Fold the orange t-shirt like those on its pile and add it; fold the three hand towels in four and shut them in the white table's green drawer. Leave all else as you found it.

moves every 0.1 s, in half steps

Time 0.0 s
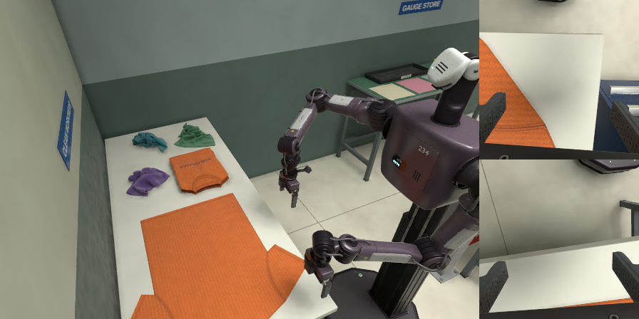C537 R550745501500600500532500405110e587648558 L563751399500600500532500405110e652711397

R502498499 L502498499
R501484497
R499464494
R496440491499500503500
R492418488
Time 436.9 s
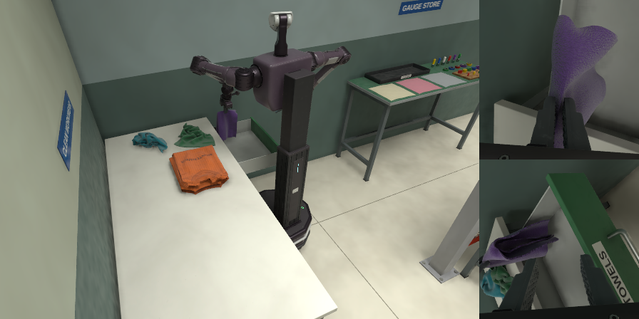C537 R556754742425564516563577486044e659653725 L468753735487594532541534415008e440642665

L499498498
L496498497
hold
hold
hold
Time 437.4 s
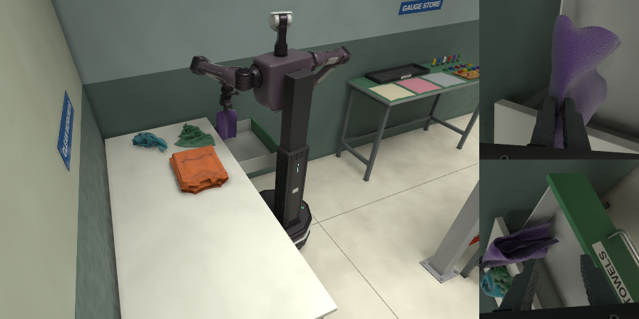C537 R556753742425564516563577486044e659653725 L468753735487594532541534415008e440642665

hold
hold
hold
hold
hold
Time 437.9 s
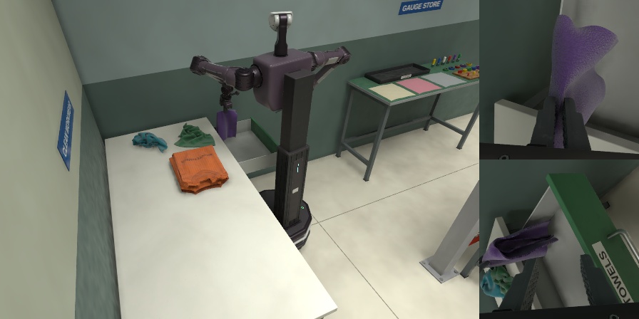C537 R556754742425564516563577486044e659653725 L468753735487594532541534415008e440642665

hold
hold
hold
hold
hold
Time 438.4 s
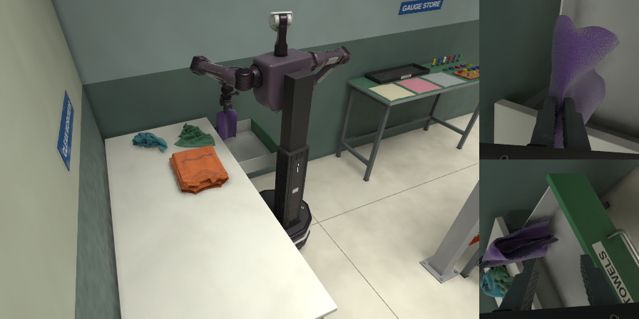C537 R556754742425564516563577486044e659653725 L468753735487594532541534415008e440642665

hold
hold
hold
hold
hold
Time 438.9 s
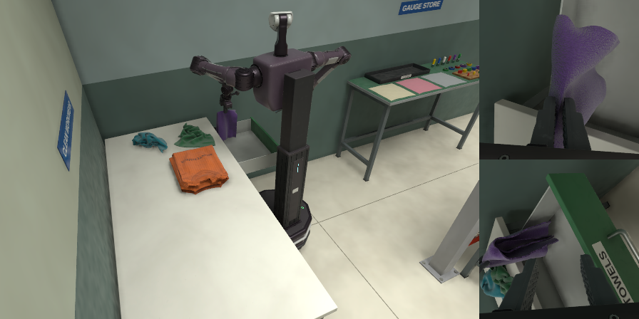C537 R556754742425564516563577486044e659653725 L468753735487594532541534415008e440642665

hold
hold
hold
hold
hold
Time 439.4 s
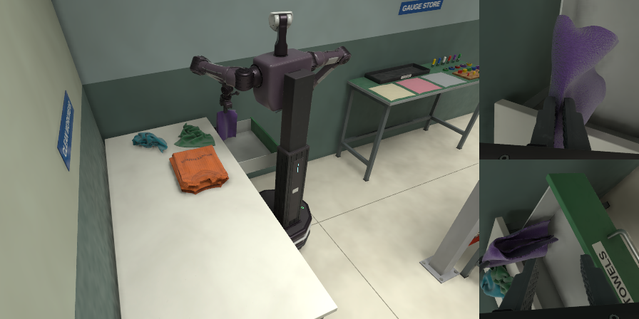C537 R556754742425564516563577486044e659653725 L468753735487594532541534415008e440642665

hold
hold
hold
hold
L501510493504500503500e496518497
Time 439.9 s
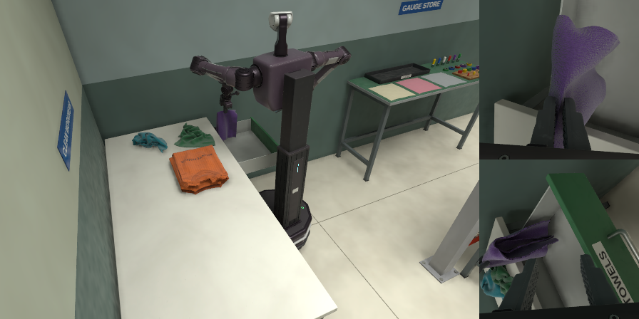C537 R556754742425564516563577486044e659653725 L468753735487594532541534415008e440642665

L503524488507500506500e489538492
L509538476511502506500
L514544465513502505500e488542479
L518540454511500504500e485546472
L520532449506500504500e485538474
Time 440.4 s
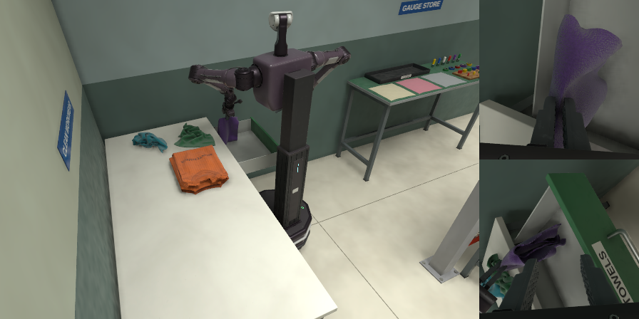C537 R556754742425564516563577486044e659653725 L471763727483590540539543419008e437653660

L523528445505500502500e487540467
L522526443505500502500e488536466
L522528443505500502500e493534470
L521530446e494536468
L521534446503500501500e496534473
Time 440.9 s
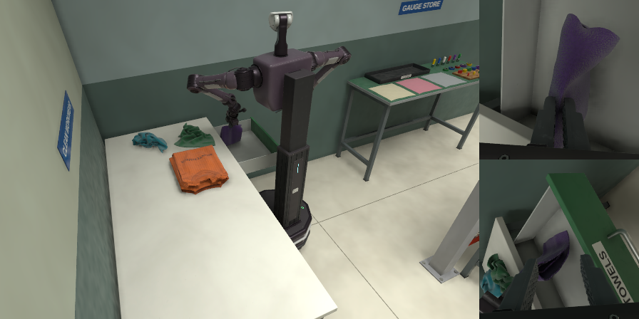C537 R556753742425564516563577486044e659653725 L477772712482588543539547420008e434663651

L520536449e501528484
L520538449e501532479
L519538451e502530481
L514532460e505522491
L510524473
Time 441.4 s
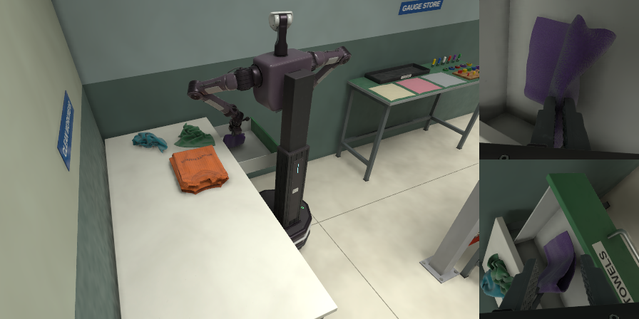C537 R556753742425564516563577486044e659653725 L482781700481588543539547421008e435670646

L507512486
hold
hold
hold
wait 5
L503508488
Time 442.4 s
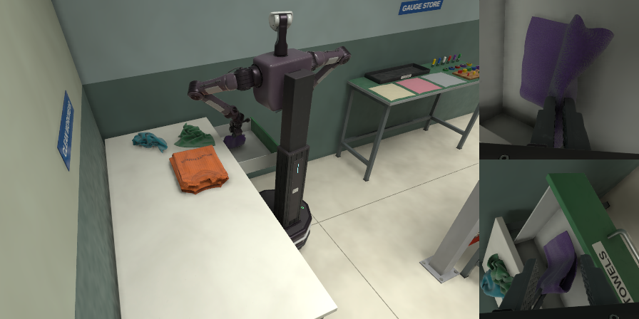C537 R556754742425564516563577486044e659653725 L483782699482588543539547421008e435671647

L507518477
L513528467
L516536459
L517540457
L517542457
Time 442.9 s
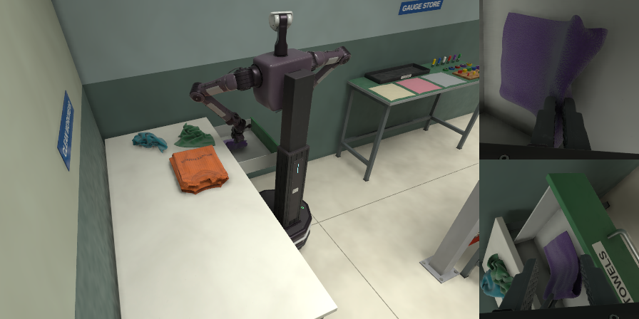C537 R556753742425564516563577486044e659653725 L486791691482588543539547421008e438676650

L517544457
L516544459e520534504
L515546462e517542490
L513546463e518544483
L512536470e516534486
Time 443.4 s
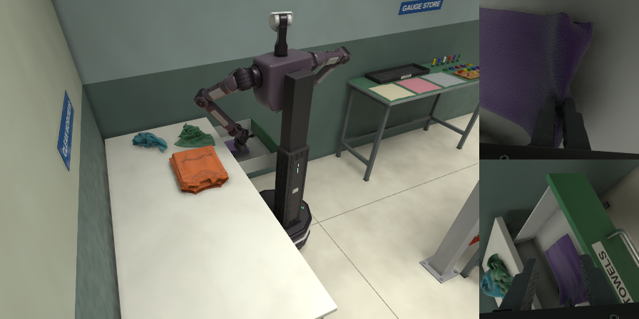C537 R556754742425564516563577486044e659653725 L491804680482588543539547421008e444686650

L508526479e511522490
L503514488
hold
hold
L499500498499500498530
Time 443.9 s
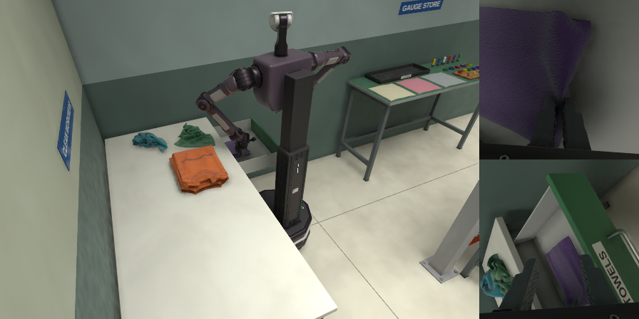C537 R556754742425564516563577486044e659653725 L492807678482588543539547421008e445690649

hold
hold
hold
hold
hold
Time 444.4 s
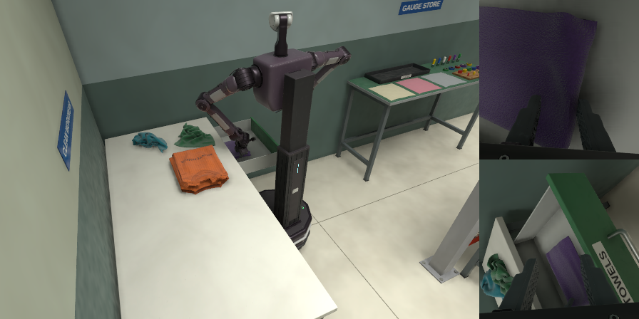C537 R556754742425564516563577486044e659653725 L492807678482589543539546420038e445689648

hold
hold
L506492484e499504489
L513482472501502502500e493504477
L514458469498502501500e483490473
L510436473496500497500e471472472
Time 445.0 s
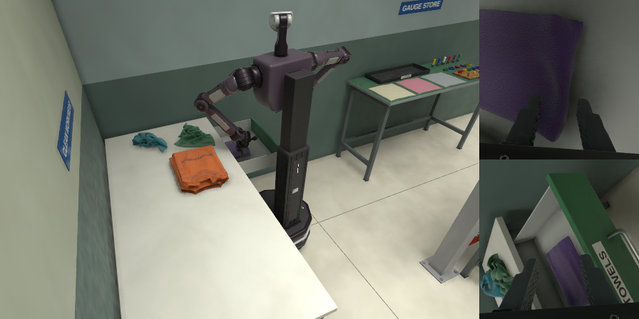C537 R556753742425564516563577486044e659653725 L494801672483589542538546420038e443689644

L506426484496500497500e465458472
L503424492495498498500
L502428495494494496500
L501434497495490494500
L500440500496482491500
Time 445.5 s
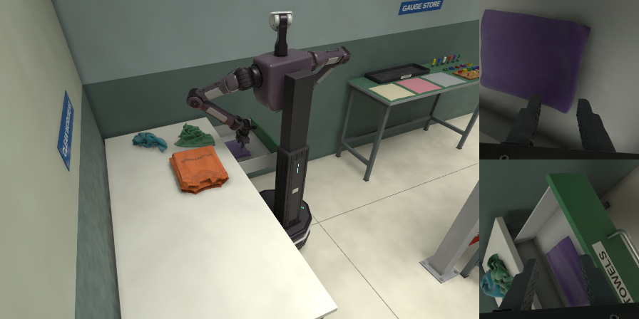C537 R556754742425564516563577486044e659653725 L495781671484592537545540420038e434678634

L498446501497474488500
L496448506496472486500
L493446510496472486500
L492446511497476488500
L491448513498478490500
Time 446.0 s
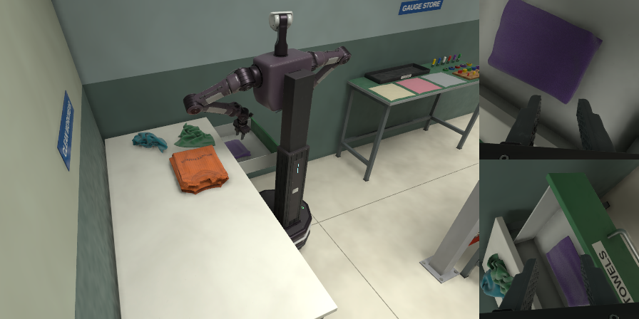C537 R556753742425564516563577486044e659653725 L494766674487595530568530433038e433676614

L491448513496478491500
L492446515496476491500
L488446517496476491500
L491454513497480493500e496504548
L493464508497486495500e493488545
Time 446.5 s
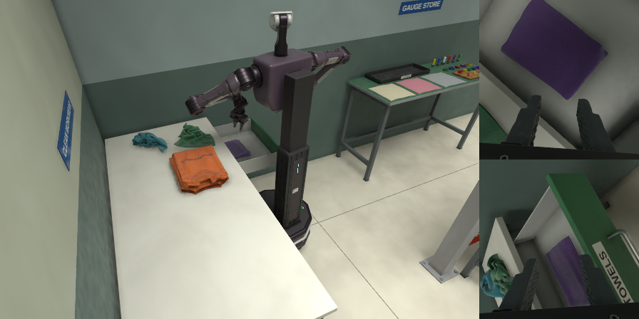C537 R556754742425564516563577486044e659653725 L491752678490596525582523447038e435681620

L497480504e494490529
hold
hold
L499500498
hold
B500502501
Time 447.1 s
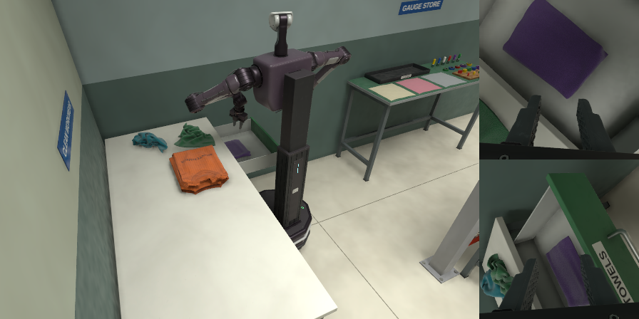C537 R556753742425564516563577486044e659653725 L490751678490596524583522448038e434680623

B503510507
B506524516
B509538524
B511548530
B512552533
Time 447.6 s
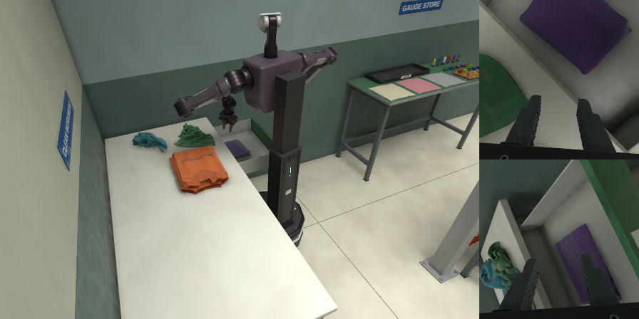C537 R530753735424564510563577491044e638653727 L469751667488597523587522455038e421679609

B511549532
B509540526
B506526517
B503510507
hold
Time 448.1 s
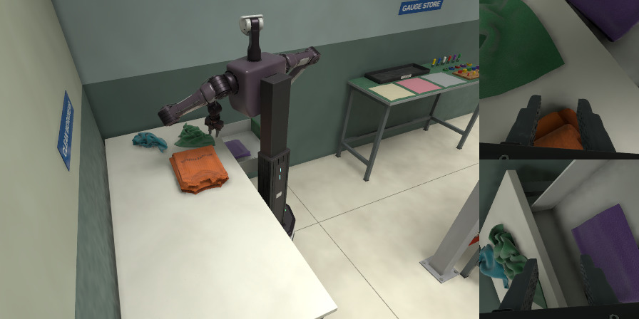C537 R508753727424564505564577496044e613653726 L452751654487596523590521461038e406680593

hold
hold
L495502494500498500500
hold
hold
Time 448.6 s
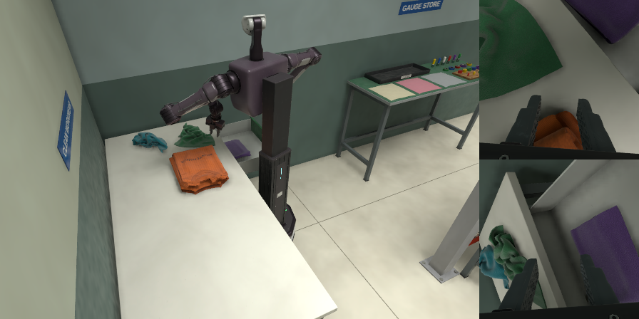C537 R509753728423564505564577496044e614653727 L453751655486596522590522462038e407680593

hold
hold
R503496496498506496500 L496496502499496498500
R501492493494512492500 L488494503498492496500e494486507
R498488490491518485500 L480494505498486496500e488478512
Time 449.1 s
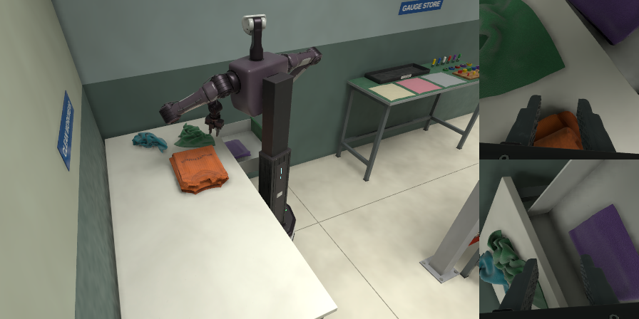C537 R509753727427568507567574489044e614652726 L452750656487597521592520466038e406679593

R499486487489522481497 L475492507496482495500e485474516
R499484489489524481500 L473490508496482495500e488474512
R501484488486524480500 L475490507496482495500e489476510
R502484486486524480500 L475490507495482494500e490478507
R502484486486524480500 L474490510495482494500e490476507
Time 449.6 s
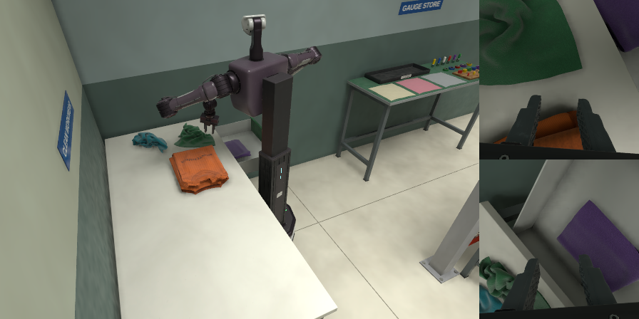C537 R509749724443581513574557465041e614652727 L444748659489598514597514482038e403672596

R502484486488524479500 L474490510497482495500e491470509
R502484486488526479500 L476490509497480495500e491470509
R501484484486526480500 L475490507496480495500e492472511
R501484484486524480497 L475490507496482495497e492468511
R502486486488524479500 L474490510495482494497e491468509
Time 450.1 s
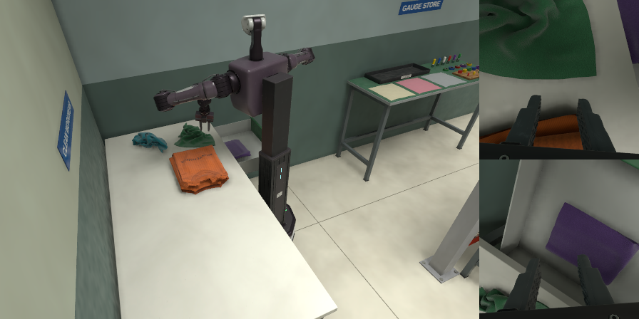C537 R510744721463592514572538441038e606655734 L437746662492599509600509499038e400664599

R502484486488526479500 L474490510495482494497e493472508
R502482486486526480500 L476490509497482495500e494470507
R503484483485524478500 L475490507497482495500e497472508
R505484482485524478500 L476488509496480495500e495476509
R504482480487526477497 L476488509496482495500e496474511
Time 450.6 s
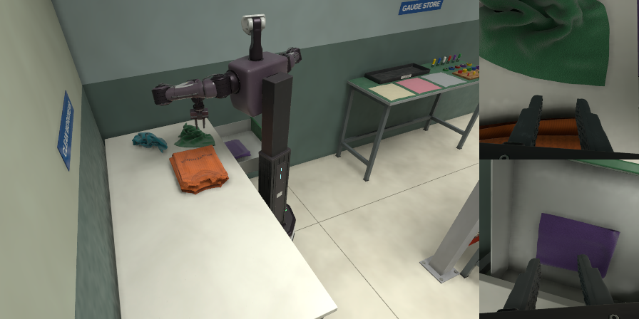C537 R511740717484598508561516422038e587657744 L430743665496600503598503517035e399656601

R502484481487526477500e427486528 L476490509495482494500e495472513
R503482483488524479500e435472522 L477490508495482494500e495470513
R504484485490520483500e451474514 L481492507498486496500e499478512
R503490488492514488500e468482508 L486492504499490498500e499486507
R503494492495508494500 L494494501499494498500
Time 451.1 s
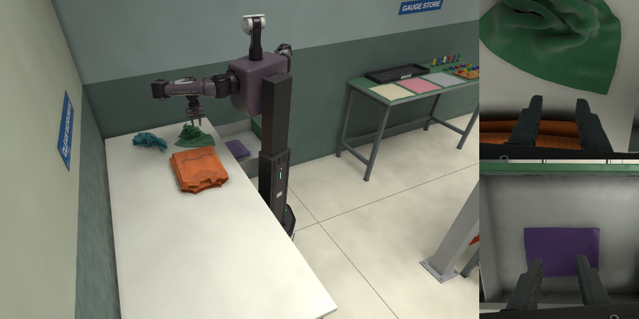C537 R511736714500600501547501412035e572652749 L424741667500600500595500530035e398650603

L502498499
hold
hold
hold
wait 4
L504500498
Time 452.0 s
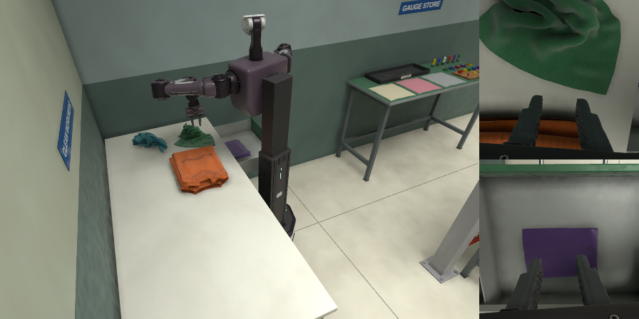C537 R511736714500600500546500411035e572652749 L425741667500600500595500530035e398650603

hold
hold
hold
R482502486500502500500e469494505 L489500501500496500500e498490505
R460502472501504502500e435484508 L475502503500492500500e498484505
R439504460500506500500e400468507 L459506506500486500500e499490503
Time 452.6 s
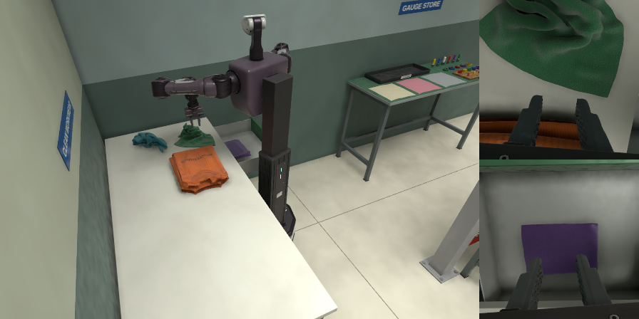C537 R507736711500600500545500411035e565650750 L423741668500600500594500533035e398648603

R423508448500508500500e375460497 L447510505500482500500e500496500
R416510444500508500500e369458484 L441512506500480500500e499502498
R418510443500508500500e376472472 L443512507501480502500
R419512445501510502500e388480464 L448512507501478502500
R422516446499510503500e401498458 L451514508500476500500
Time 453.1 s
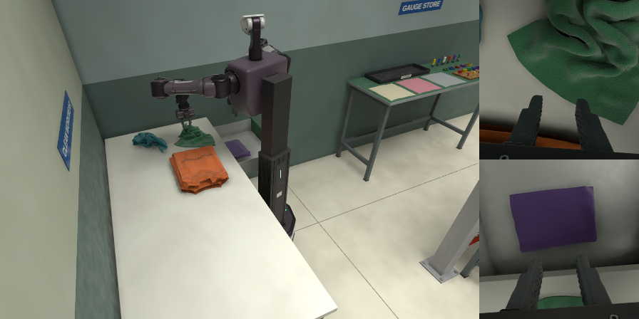C537 R484740697500600500537500407035e531641745 L407745670500600500586500550035e398648603

R423518448498510501500e410512454 L452516507500476500500
R422522446500512500500 L455520508501474502500
R424528447501512502500 L459524511501472502500
R427534448499510503500 L466530512500474500500
R431542451499508503500 L472534511500478500500
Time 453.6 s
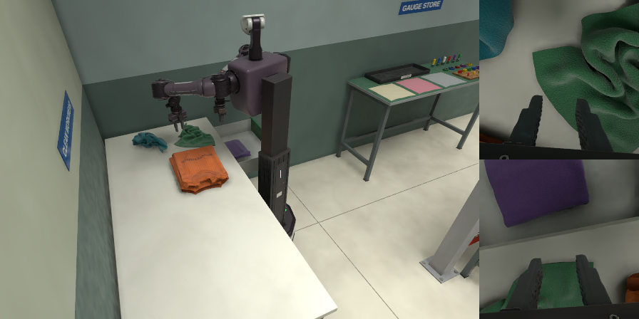C537 R462747682500600500527500404035e508648731 L394752673501600500571500570035e398651606

R435550455501506502500 L476538511501482502500e503530525
R443562458501504502500 L482546508499484503500
R452568463501504502500 L486550507501486502500
R468562475501504502500 L492544506501488502500
R485548487 L497534504500490500500
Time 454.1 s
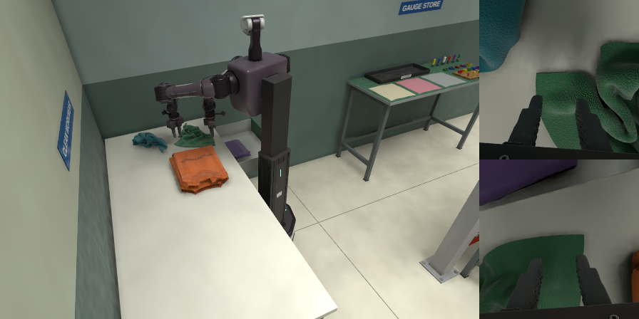C537 R447764672500600501522501403035e496660715 L389765675500600500560500580035e400659611

R496526497 L501516502500494500500
R503506501
hold
hold
hold
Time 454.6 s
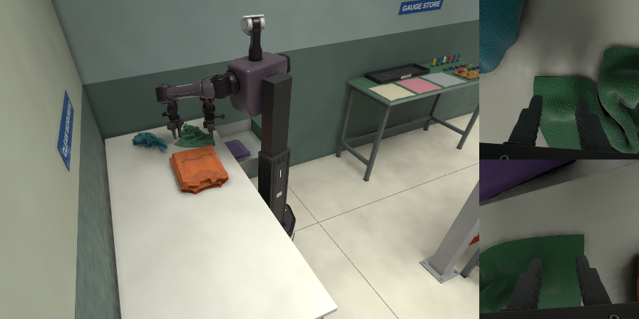C537 R446767671500600501522501403035e496663713 L389767675500600500558500582035e400660612

hold
R504500500
hold
L504496500
hold
hold
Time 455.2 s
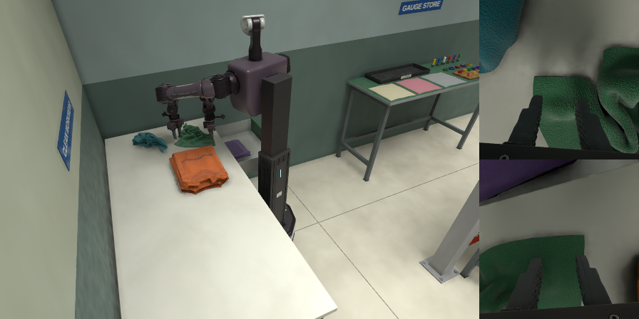C537 R446768671500600501522501403035e496663713 L389767675500600500558500582035e400660612

hold
R502516499498502501500e502522495 L505518497
R502532499498504501500e508542494 L506536495501498502500
R501540502e506542489 L506542495
R501536502500502500500e505536487 L506536495500498500500
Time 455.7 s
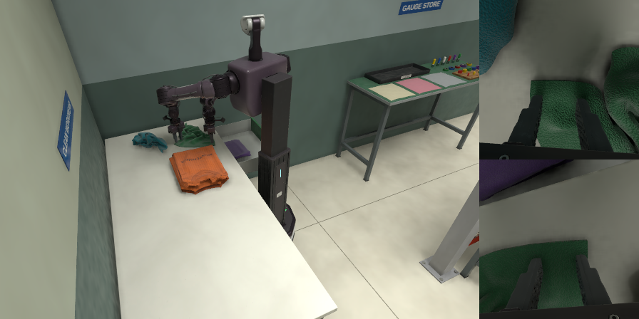C537 R446775672500600500520500402035e497669712 L389775675500600500557500582035e401663614

R502522499500502500500 L505522496
L504506498
hold
hold
hold
R502500499 L502500499
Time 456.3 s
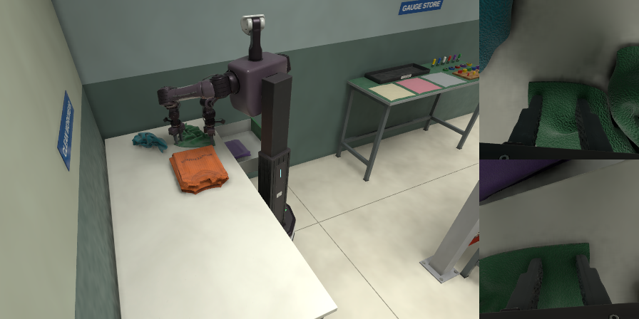C537 R446777671500600500520500402035e498672711 L390777674500600500557500582035e401664614

R502502499 L502502499
R504504498 L504502498
R504504500 L504502498
R503504501500500500497
R503504501 L502502499
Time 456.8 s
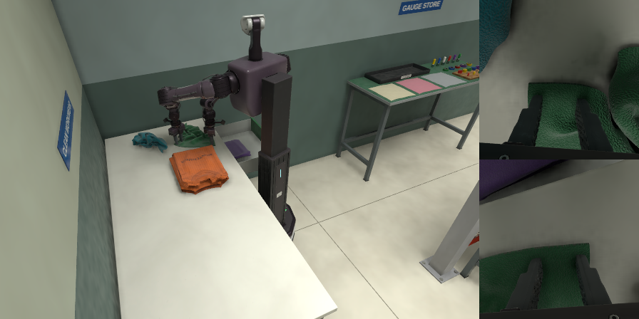C537 R446778671500600500520500402035e498672711 L390777674500600500557500582035e401665614

hold
R503504501500500500496
L502502499
R503502501500500500503
hold
hold
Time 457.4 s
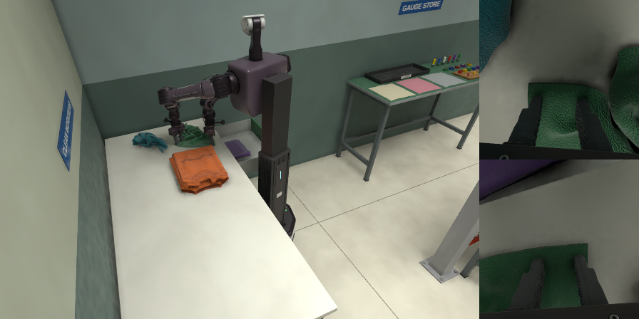C537 R446778671500600500520500402031e498673711 L390778674500600500557500582035e401665615

hold
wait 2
R504504500500500500492 L502502499500500500492
hold
R504502500
hold
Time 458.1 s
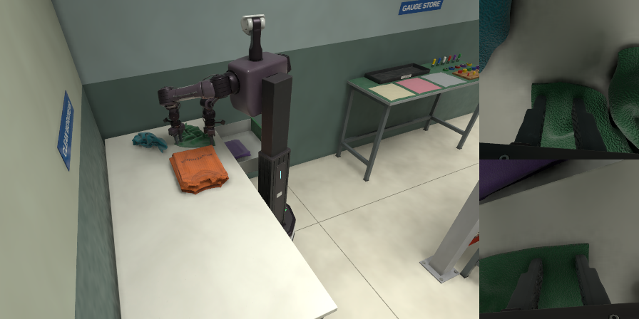C537 R446778671500600500520500402034e498673711 L390778675500600500557500582027e401665615

L504502498501500502497
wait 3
L504504498
hold
R503504501
L504502498
hold
R503502501
L504504498
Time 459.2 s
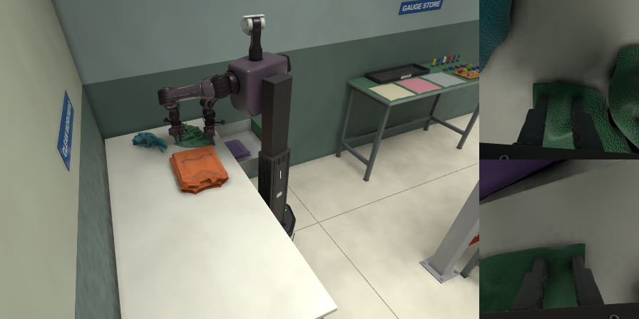C537 R446778671500600500520500402026e498673711 L390778675499600500557500582024e401665614

hold
hold
hold
L504502498
R503504501
hold
L504504498
hold
R503502501
hold
R503504501
L504502498
hold
hold
hold
hold
L504504498
hold
hold
hold
L504502498
hold
hold
L504504498
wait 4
L504502498
hold
hold
L504504498
hold
hold
hold
R503504501500500500492 L504502498499500498493
hold
L502504499
L504504498500500500504
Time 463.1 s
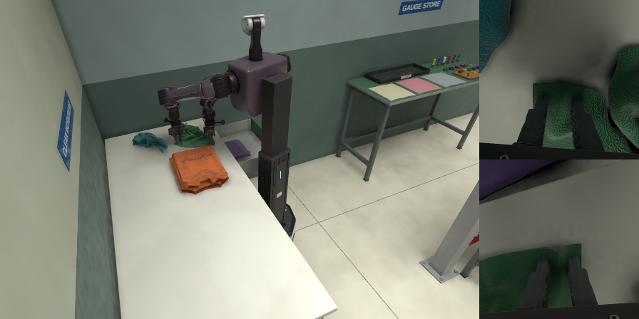C537 R446778671500600500520500402018e498673710 L390778675500600500557500582024e401665615

R505504502500500500497
hold
hold
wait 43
R503504501500500500494 L502502499500500500492
hold
